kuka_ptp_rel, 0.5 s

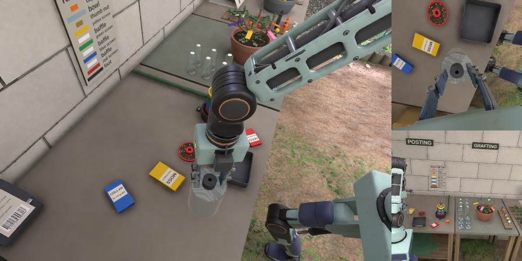R joints 14 26 22 112 -13 45 80, 473 30 153, 0 0 -100, -91 -42 0, 54. Torso joints 313. Base. Camera 468 301 666, 13 -62 -78, -95 -30 8

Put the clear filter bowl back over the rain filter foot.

GRIP(26.1)
